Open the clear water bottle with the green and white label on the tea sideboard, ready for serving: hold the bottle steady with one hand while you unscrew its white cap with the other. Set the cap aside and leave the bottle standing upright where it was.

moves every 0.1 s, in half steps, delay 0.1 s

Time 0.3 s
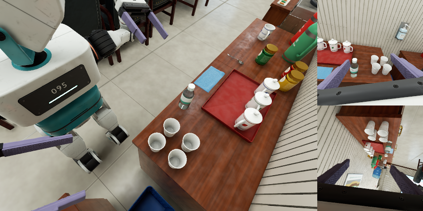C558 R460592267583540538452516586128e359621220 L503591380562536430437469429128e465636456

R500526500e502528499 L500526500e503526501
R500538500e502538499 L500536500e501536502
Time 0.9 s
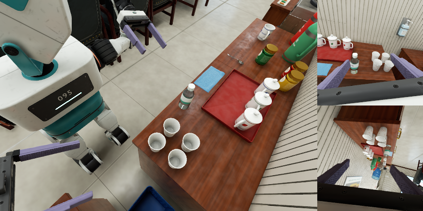C558 R460606267583540538452516586128e358634221 L503605380562536430437469429128e464650455

R500538500e502538499 L500540500e502538499
R500540500e500540500 L500540500e500540500
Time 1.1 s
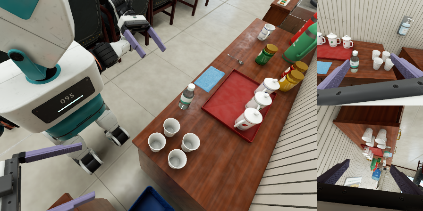C558 R460610267583540538452516586128e358639221 L503609380562536430437469429128e464654455

R500540500e500540500 L500540500e500538500
R500538500e502538499 L500538500e503538501
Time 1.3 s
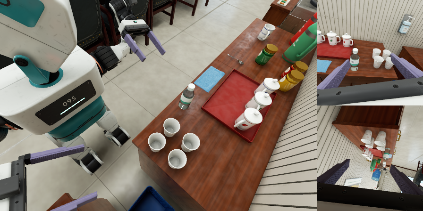C558 R460615267583540538452516586128e358643221 L503614380562536430437469429128e463659455

R500538500e500540500 L500540500e502538499
R500540500e500540500 L500540500e500540500
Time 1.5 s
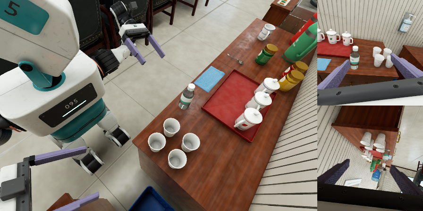C558 R460619267583540538452516586128e358647221 L503618380562536430437469429128e464663455

R500540500e500540500 L500540500e500540500
R500538500e500538500 L501538502e501538502
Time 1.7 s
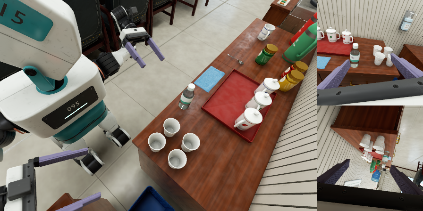C558 R460623267583540538452516586128e358652221 L503623380562536430437469429128e464668455

R500534500e504536499 L501534502e505532502
R500524500e509530496 L500524500e510520505
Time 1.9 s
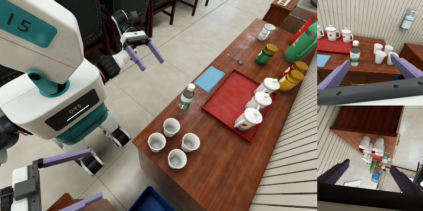C558 R460627267583540538452516586128e358656221 L503626380562536430437469429128e464672455

R500512500e506516498 L499512498
hold
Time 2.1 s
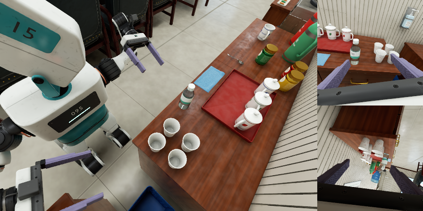C558 R460629267583540538452516586128e359658220 L503628380562536430437469429128e465673456

L500500500
hold
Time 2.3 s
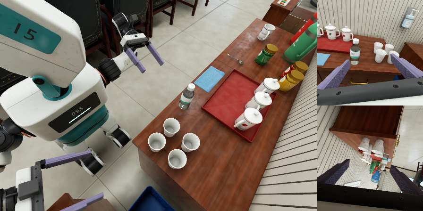C558 R460629267583540538452516586128e359658220 L503628380562536430437469429128e465673456

hold
R500498506511506511460 L506504498502500499460
R501496515522514524460 L512506498504500500460
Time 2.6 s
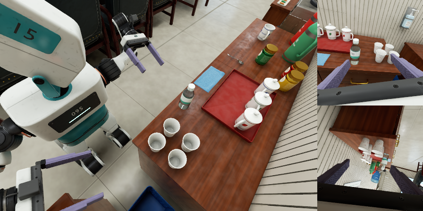C558 R460629267583541538453515587128e360657220 L504628380562536430437469429128e465673456

R505492524531524535460 L516508496506500500460
R504488528539532545500 L519510495506500500500
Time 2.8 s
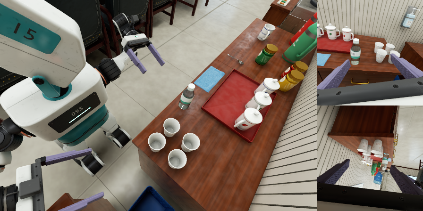C558 R460628269581546537458500591126e364651219 L505629380562538431437470428128e466672456

R504486533545540551460 L524512495508500499460
R503486535547548555460 L528512494510500498480
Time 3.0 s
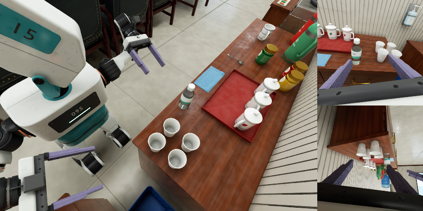C558 R461626272576555534473479594088e372643218 L508630379562539432437472427091e466671456

R503484537545552556462 L531512492510500498500
R503484537541556553500 L535514491511502500500
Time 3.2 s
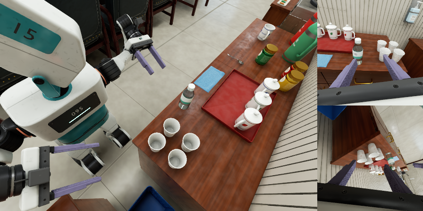C558 R461625276569565531497459591088e380633219 L511631378562542434437476426082e467670457

R503484535539560552500 L538516492513502499500
R503482535536564550500 L540516491515500499500
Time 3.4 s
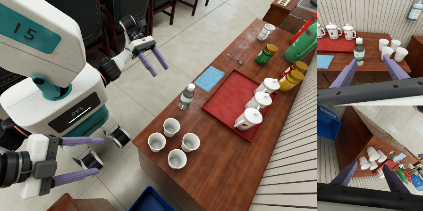C558 R462623280561574527526448581060e386623223 L515633377561545435436479426082e468667457

R503482535533568547500 L541516491515500499500
R501482536528570545500 L541516491515500499500
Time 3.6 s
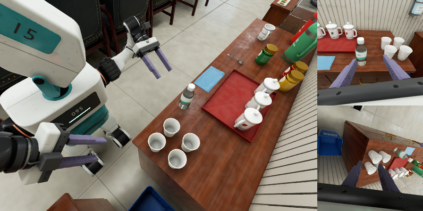C558 R462621284552582523555447564050e392614227 L520634376561549438436484425082e470664458

R501482536523572545500e526412557 L540516491513502499500
R501480536521574543500e511404564 L538516492512502498500
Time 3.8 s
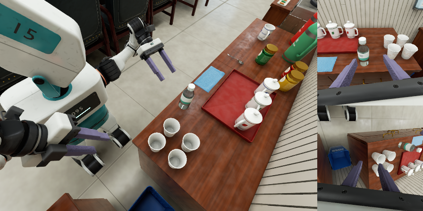C558 R462619288543588519579453541050e395604234 L524636375561552440436488424082e472662458

R500478534515576539500e511412573 L533514492512500498500
R500480534510578539500e507414585 L531514492511500500500
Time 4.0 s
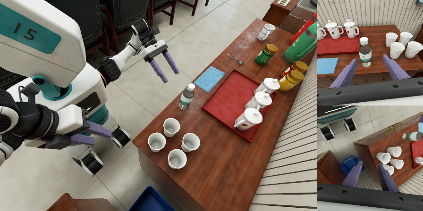C558 R462616292532594514593466512050e396594242 L528638374561554442435492424082e474659458

R503482535507580536500e499412599 L528512494509502501500
R502480533502580533500e497418610 L524510495508502499500
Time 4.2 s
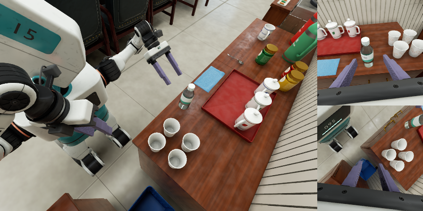C558 R462614297519598508595484474050e397584253 L532640373560558444435496425082e475657458

R501480530498572529500e508442606 L519508495508500499500
R501482525496562523500e516466592 L518508496506500500500
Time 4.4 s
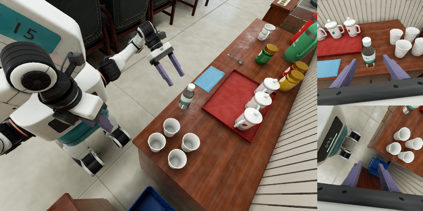C558 R462612300511599504588492454050e397577265 L534641373560559446434498425082e477656457

R501488519496546517500e514480570 L514504497
R501492513497530510500e511490545 L508502499502502499500
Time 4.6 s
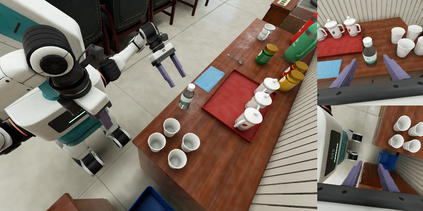C558 R462610303503600501576498435050e399574274 L536641372560560447434499425082e478655457

R500496506500514504500
hold
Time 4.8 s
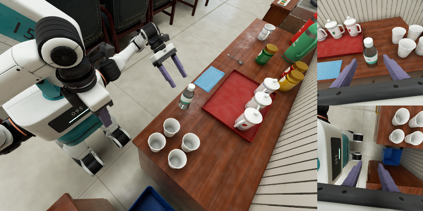C558 R462609304500600500570500429050e400574277 L537642372560560447434500425082e478655457

hold
L507514491500500500496
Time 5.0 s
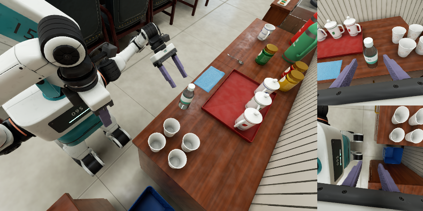C558 R462609304500600500570500428050e400574277 L537642372560560447434500425082e478655457

L519530482
L527544475
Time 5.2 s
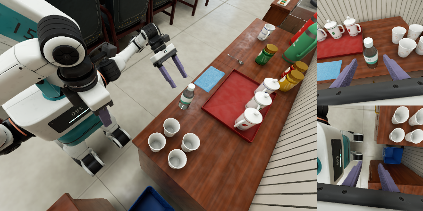C558 R462609304500600500570500428050e400574276 L538644371560560447434500425082e477655457

L534552470e498504501
L537552467500498500496
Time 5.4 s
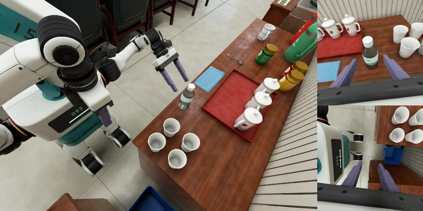C558 R462609304500600500570500429050e400574276 L541649368559560447434500425078e477655457

L536544465
L537540467499500498496
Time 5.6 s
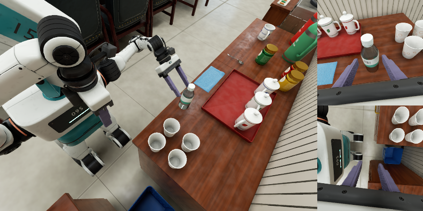C558 R462609304500600500570500429050e400574276 L547656363560561448434500425074e479653457

L535534469
L528528477500500500496
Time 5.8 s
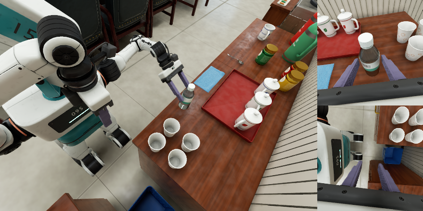C558 R462609304500600500570500429050e400574276 L550659360560560447434500425070e481652456

L519520482
L510510492500500500496
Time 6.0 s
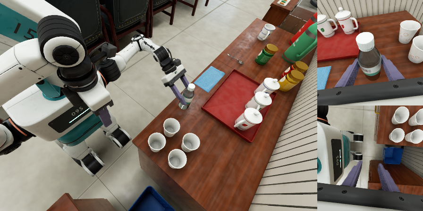C558 R462609304500600500570500429050e400574276 L552662358560560447434500425066e483650456

L504502499
L500500500500500500496
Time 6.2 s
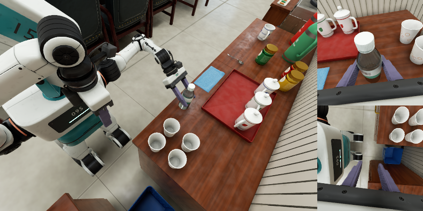C558 R462609304500600500570500429050e400574276 L553663357560560447434500425062e483650455

hold
L500500500500500500496
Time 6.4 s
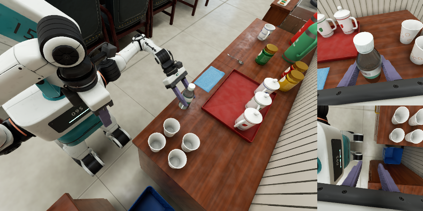C558 R462609304500600500570500429050e400574276 L553663357560560447434500425059e483650455

hold
L500500500500500500496
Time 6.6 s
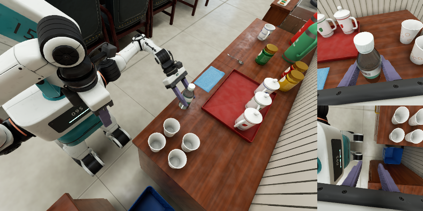C558 R462609304500600500570500429050e400574276 L553663357560560447434500425057e483650455

hold
L500500500500500500496
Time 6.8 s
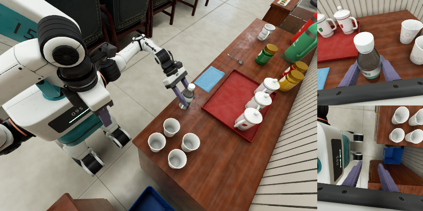C558 R462609304500600500570500429050e400574276 L553663357560560447434500425056e483650455

hold
L500500500500500500506
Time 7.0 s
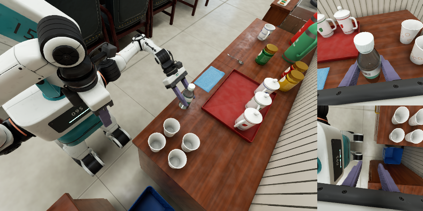C558 R462609304500600500570500429050e400574276 L553663357560560447434500425055e483650455

hold
L500500500500500500506
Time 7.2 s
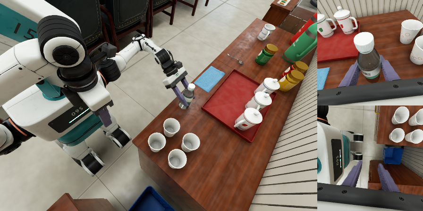C558 R462609304500600500570500429050e400574276 L553663357560560447434500425055e483650455

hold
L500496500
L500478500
